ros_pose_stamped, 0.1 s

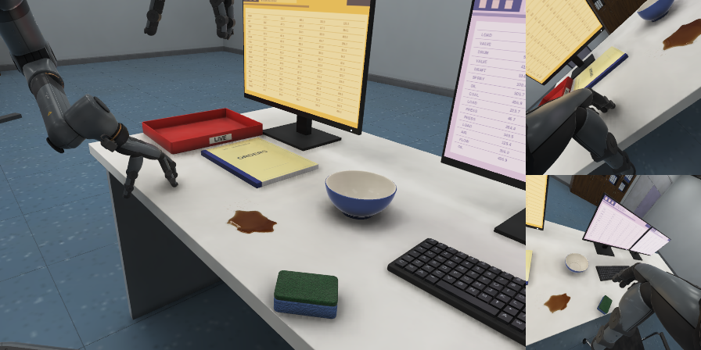R 515 54 395, 0 0 -100, 100 0 0, 96, tips 17 -13 122, 29 106 124, 6 107 125, -18 107 121. L 330 265 14, 1 2 -100, -70 -71 -2, 96, tips 17 13 122, 29 -102 125, 6 -108 125, -18 -107 121. Camera 716 -587 447, -12 90 -41, 99 13 0
right_pose: {position: {x: 0.5152, y: 0.0542, z: 0.3952}, orientation: {x: -0.707, y: -0.708, z: 0.000, w: 0.000}}
right_gripper: {position: 0.0960}
right_thumb: {thumb_x: 0.0168, thumb_y: -0.0127, thumb_z: 0.1219}
right_index: {index_x: 0.0291, index_y: 0.1059, index_z: 0.1235}
right_middle: {middle_x: 0.0056, middle_y: 0.1070, middle_z: 0.1246}
right_ring: {ring_x: -0.0180, ring_y: 0.1068, ring_z: 0.1211}
left_pose: {position: {x: 0.3302, y: 0.2651, z: 0.0145}, orientation: {x: -0.925, y: 0.381, z: 0.000, w: 0.013}}
left_gripper: {position: 0.0960}
left_thumb: {thumb_x: 0.0166, thumb_y: 0.0135, thumb_z: 0.1216}
left_index: {index_x: 0.0286, index_y: -0.1019, index_z: 0.1248}
left_middle: {middle_x: 0.0056, middle_y: -0.1076, middle_z: 0.1249}
left_ring: {ring_x: -0.0180, ring_y: -0.1070, ring_z: 0.1210}

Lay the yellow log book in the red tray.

right_pose: {position: {x: 0.5154, y: 0.0547, z: 0.3950}, orientation: {x: -0.707, y: -0.708, z: 0.000, w: 0.000}}
left_pose: {position: {x: 0.3294, y: 0.2629, z: 0.0303}, orientation: {x: -0.925, y: 0.381, z: 0.002, w: 0.007}}
left_thumb: {thumb_x: 0.0174, thumb_y: 0.0126, thumb_z: 0.1216}
left_index: {index_x: 0.0296, index_y: -0.1069, index_z: 0.1228}
left_middle: {middle_x: 0.0056, middle_y: -0.1060, middle_z: 0.1247}
